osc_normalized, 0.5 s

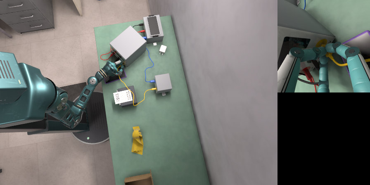R 381 255 52, 66 39 -65, -55 -34 -76, 1, tips 0 -2 146, 11 6 150, -11 6 150. Base. Camera 419 -197 1253, 4 19 -98, 98 -19 0

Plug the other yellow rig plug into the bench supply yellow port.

[0.008, -0.008, 0.001, 0.000, 0.000, 0.000, 0.68, 0.000, 0.030, -0.014, -0.022, -0.019, -0.047, 0.025, -0.019, -0.041, 0.000, 0.000, 0.000]
